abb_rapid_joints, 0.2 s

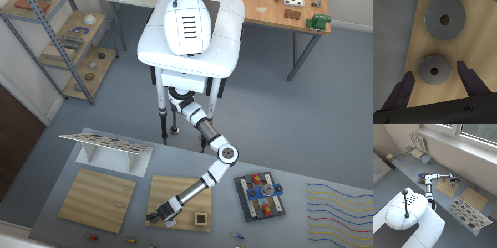R joints -54 91 101 97 90 79 9, 761 55 37, -1 0 -100, -79 -62 1, 70. Torso joints 672. Base. Camera 888 141 1284, -48 -8 -87, -22 98 3
MoveAbsJ [-53.7,90.7,101.1,96.8,90.3,79.5,9.0], vmax, fine, tool0;
g_MoveTo 70.4;
Set_torso [671.7];
Set_base [0.0,0.0,0.0];

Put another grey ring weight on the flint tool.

MoveAbsJ [-53.6,89.8,102.1,96.6,91.3,78.3,8.7], vmax, fine, tool0;
